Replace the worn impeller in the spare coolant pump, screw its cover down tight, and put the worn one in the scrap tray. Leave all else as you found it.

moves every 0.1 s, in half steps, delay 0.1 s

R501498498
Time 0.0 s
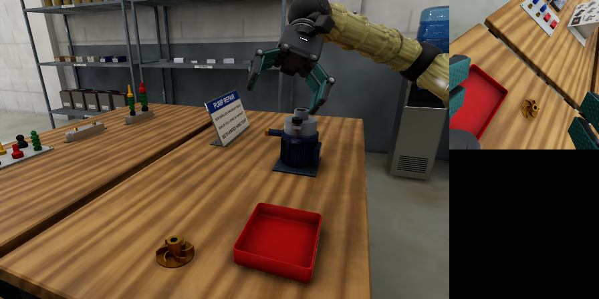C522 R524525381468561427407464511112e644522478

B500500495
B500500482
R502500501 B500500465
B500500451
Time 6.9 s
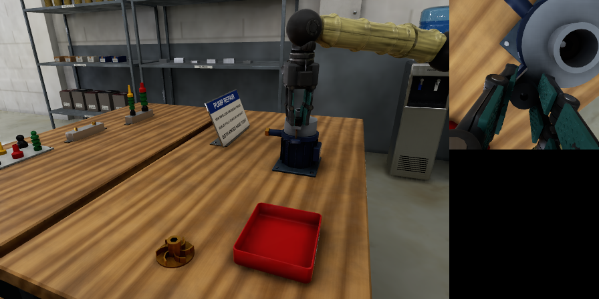C522 R547554448500600500599500516026e663515475

R498498495501398498500
R498498495501402498500e493516506
R498498495501416498500
R498498495501440498511
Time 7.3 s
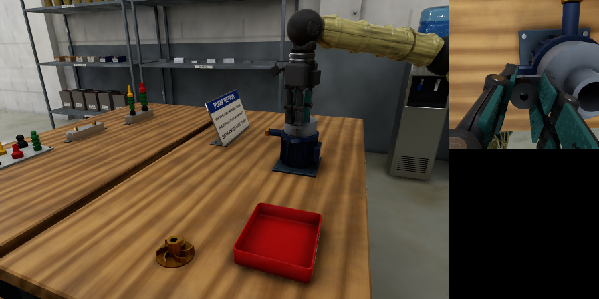C522 R547554448499600500560500580026e662518477

R498498495501488498500
R499500497501538498500
R500500500500574500500e501494498
R502500501500594500500
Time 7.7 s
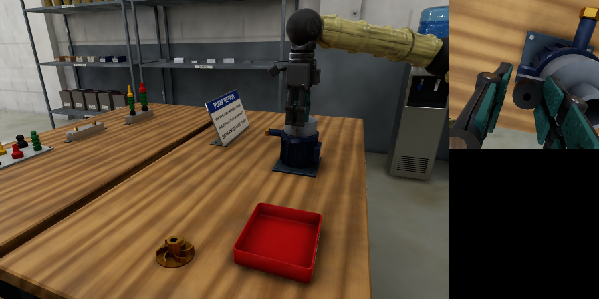C522 R547553447500600500551500586037e662518477

R502500501500602500500
R501498498502602501500e504486495
R499498497502602501500
R498500499499602502500
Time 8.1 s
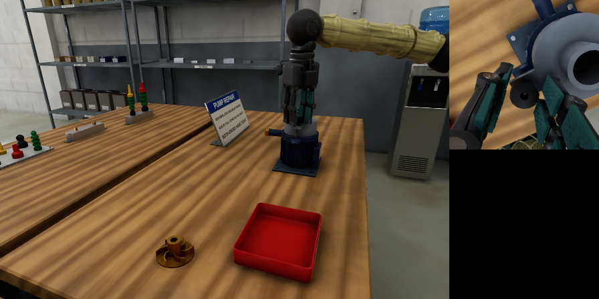C522 R547553447500600500596500529037e663515476

R500498500499602502500e505484494
R503498499500602500500
R498500499500600500500e501484494
R497498497500600500500
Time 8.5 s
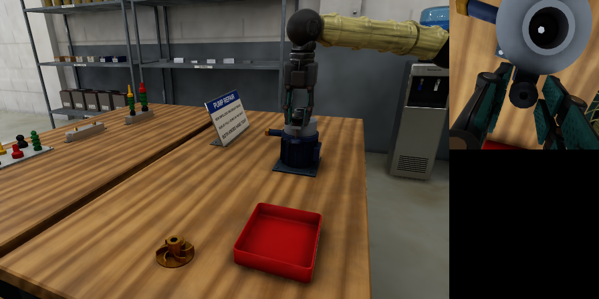C522 R547554448500600500589500454037e664511474

R499498497500602500500e503482493
R501498498502602501500
R500500500502602501500e506480492
R501500498499600502500
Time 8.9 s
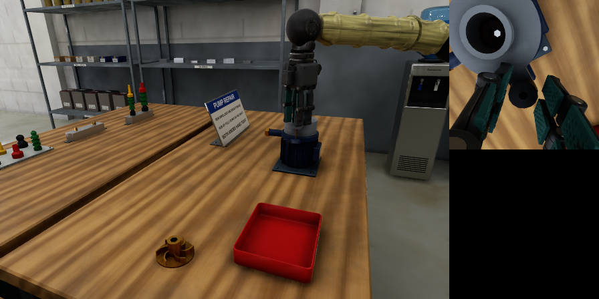C522 R547553447500600500530500405037e664507472

R500498500499600502500e506482492
R500498500500600500500
R500498500500602500500e502478490
R501498498502602501500
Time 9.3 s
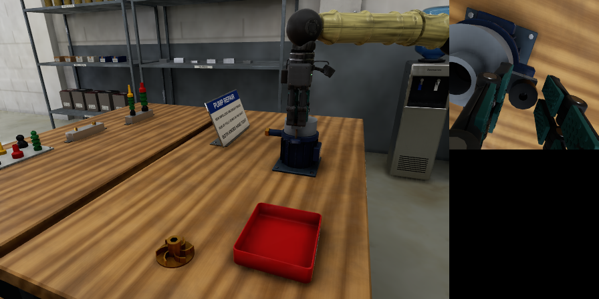C522 R547554448500600500456500410037e665502470

R501500498502604501500e503476488
R499500497499606502500
R498500499499606502500e504474486
R500498500500606500500
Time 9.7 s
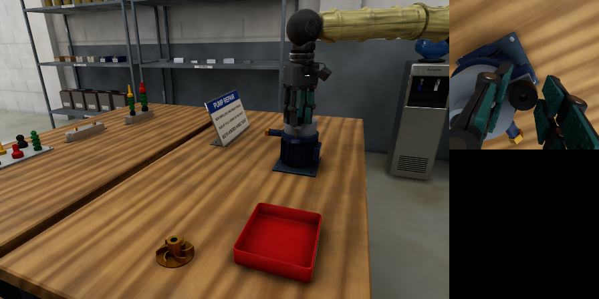C522 R547554447500600500405500468037e666497468

R501498498500600500500e501474483
R501498498502582501500
R502500501500550500485
R500498500500500500500
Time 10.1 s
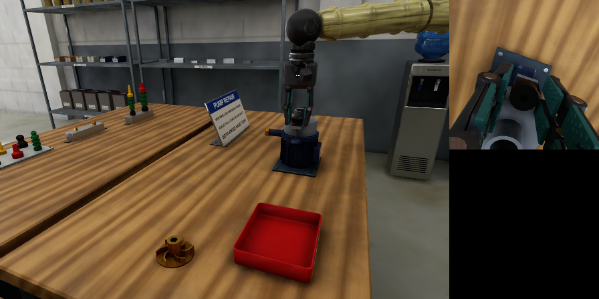C522 R547554447500600500408500540037e666491464

R499500497500452500500e499518513
R499500497500418500500
R499500497500400500500e498532519
R499500497500394500493
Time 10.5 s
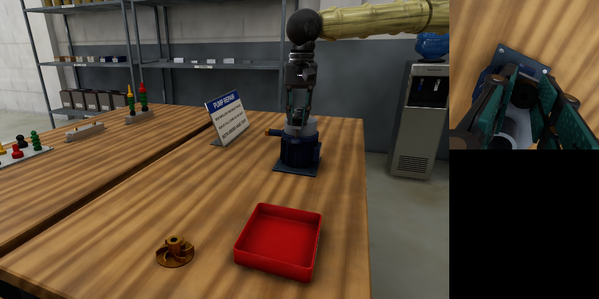C522 R547553448500600500401500515026e666493465

R499500497499392497504e496532518
R500500496499394497500
R500500496499396497500e496528514
R500500496501398498500
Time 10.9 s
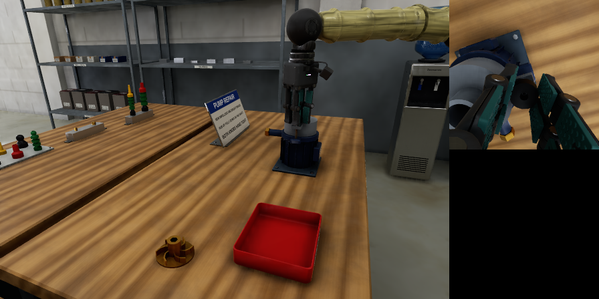C522 R547553448500600500421500439026e666499469

R500500496501396498500e494526513
R500500496501398498500
R500500496501398498500e493522510
R500500496501396498500
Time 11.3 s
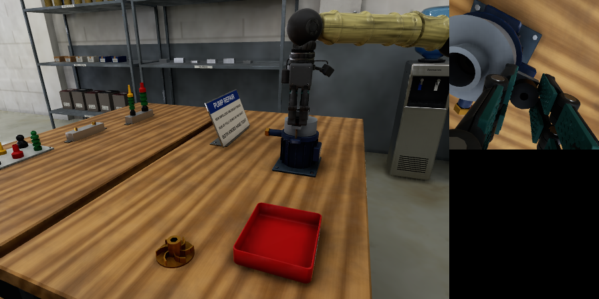C522 R547553448499600500486500401026e665505472

R500500496501398498500e492520507
R500500496501398498500
R500500496501398498500e492520507
R500500496501398498500
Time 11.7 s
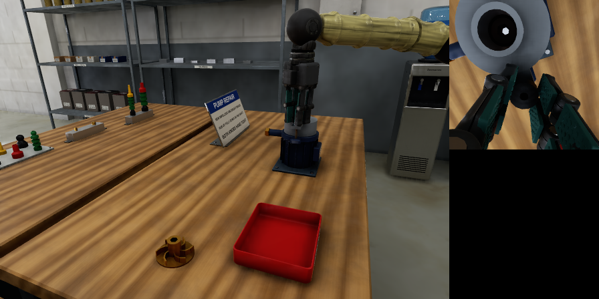C522 R547553448500600500560500420026e664509473

R500500496501398498500e492520507
R498500495501398498500
R498500495501396498500e493516506
R500500496501398498500
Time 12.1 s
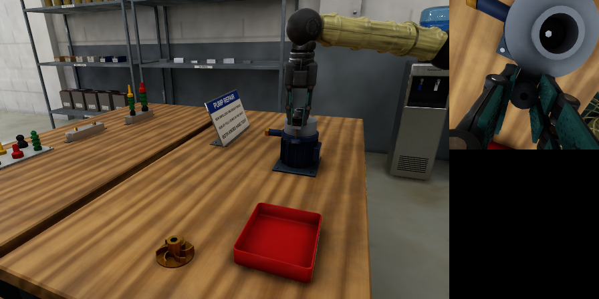C522 R547553448500600500599500485026e663513475

R499500497499396497500e495518506
R499500497499398497500
R498500495499398497500e493518506
R498500495499406497500
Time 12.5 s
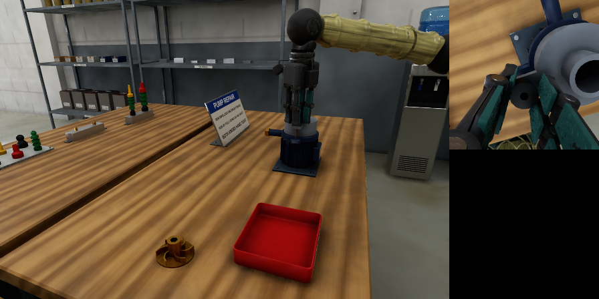C522 R547553448500600500581500558026e662516476

R498500495501424498500
R498500495501446498500e494510504
R498500495501474498500
hold
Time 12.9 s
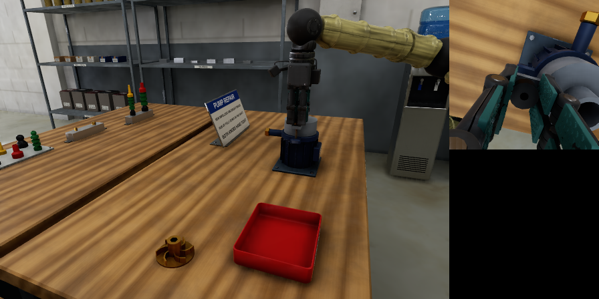C522 R547553448500600500536500593026e662519477

hold
R499498497500500500500
hold
hold
hold
R499498497
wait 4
R499500497500526500510
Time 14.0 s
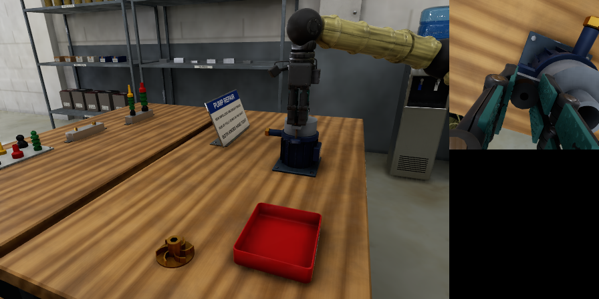C522 R547553448500600500533500594026e662520477

R499500497500554500500
R499500497500578500500e502490496
R499500497500592500500
R499500497500600500500e502488496
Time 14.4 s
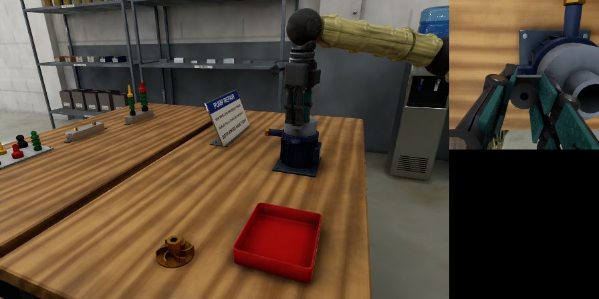C522 R547553448500600500571500571029e662518477

R501498498500604500500
R501498498499604502500
R501498498501602503500e507484494
R501498498502602501500
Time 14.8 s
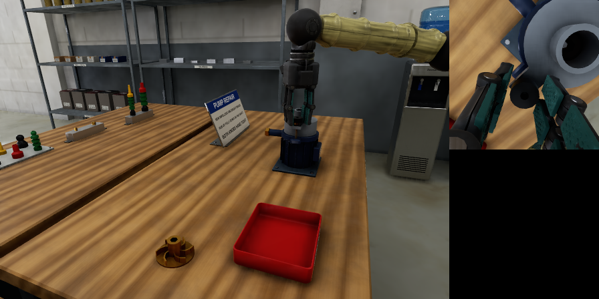C522 R547553447500600500600500500036e663514475

R500500500500600500500e502486495
R500498500500602500500
R500500500499602502500e503482493
R498498499499600502500
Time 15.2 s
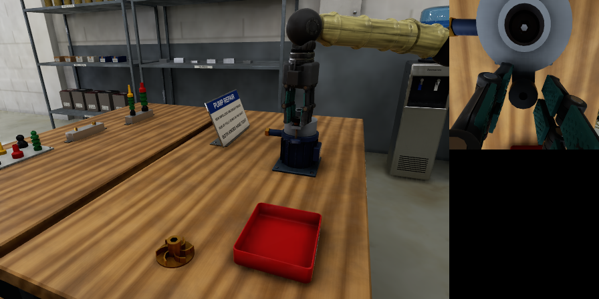C522 R547553448500600500571500430036e664510474

R501500498500602500500e503482493
R501498498502602501500
R501500498502602501500e503482493
R500498500500602500500
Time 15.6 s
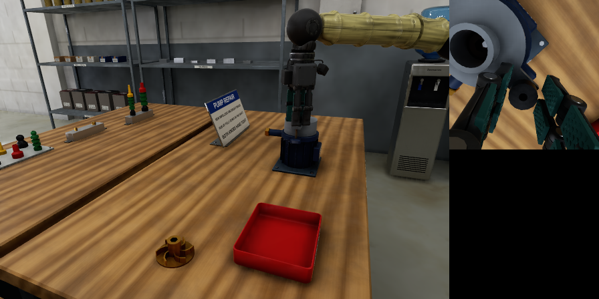C522 R547553448500600500502500400036e665506472

R498500499499602502500e502480490
R498498499499602502500
R501498498500602500500e503478488
R501498498500602500500
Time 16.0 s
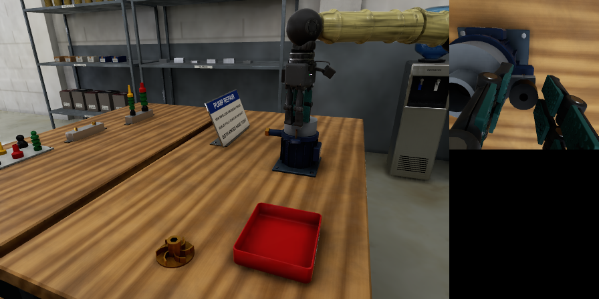C522 R547553448500600500431500427036e665501470

R501500498500604500500e503476488
R500498500502608501500
R500500500501606503500e505472485
R499498497499600502500
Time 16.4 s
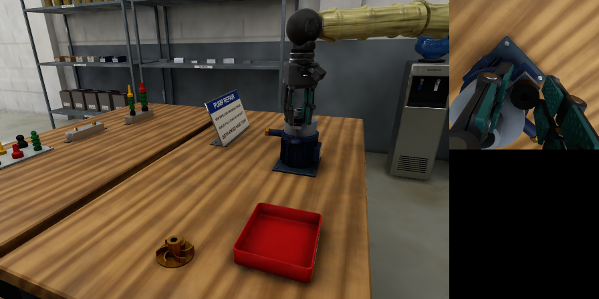C522 R547553448500600500400500498036e666495467

R501498498500584500500e501480487
R500498500500552500485
R500500500500498500500
R500500500500452500500
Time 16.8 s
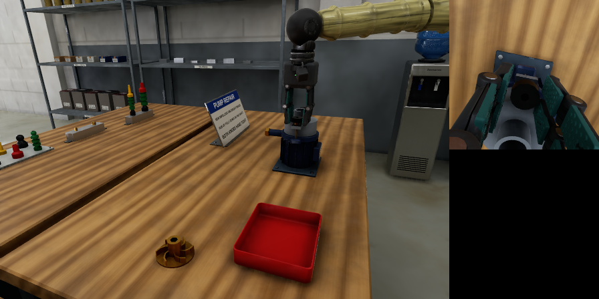C522 R547553448500600500411500546033e666491464

R501500498501418498500e500526515
R501500498501400498500
R501500498500394500493e498532519
R501500498501392498500
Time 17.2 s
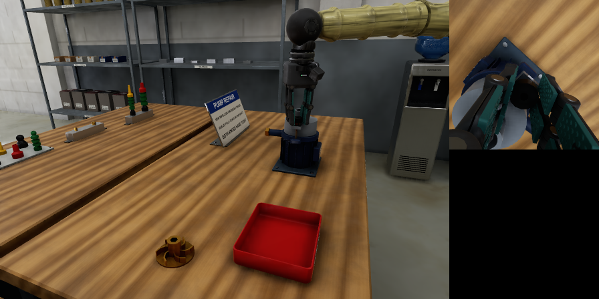C522 R547553448500600500401500485026e666495467

R501500498499394497504e495528515
R501500498499396497500
R501500498501398498500e494526513
R501500498501398498500
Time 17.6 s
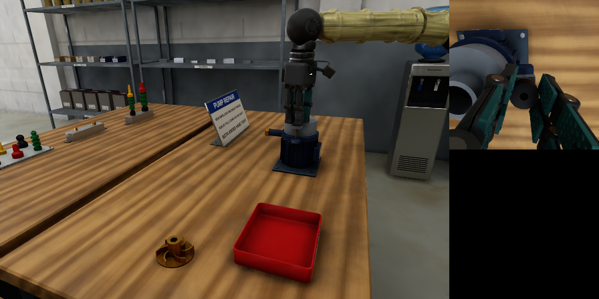C522 R547553448500600500442500419026e666501470

R501500498501398498500e493522510
R501500498501398498500
R501500498501398498500e492520507
R502500496501398498500
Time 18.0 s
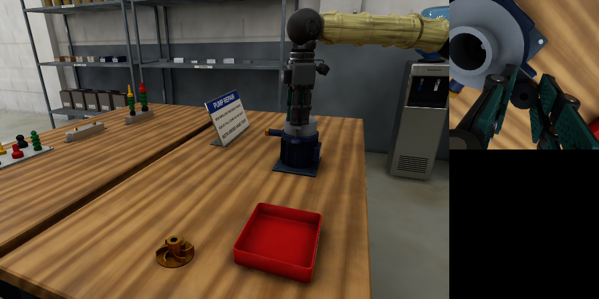C522 R547553448500600500516500401026e665506472

R500500496501398498500e492520507
R500500496501398498500
R499500497501400498500e494520508
R499498497501398498500
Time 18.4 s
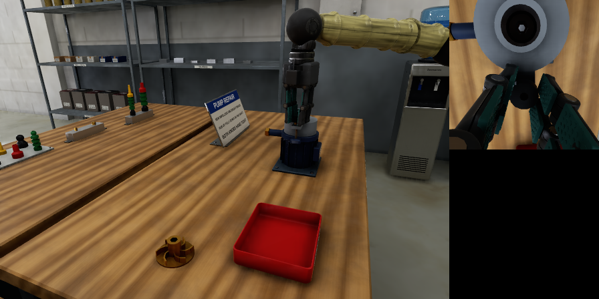C522 R547553448500600500580500440026e664510474

R501498498501398498500e495518506
R500498496501398498500
R500498496501396498500e495518506
R500498496501398498500
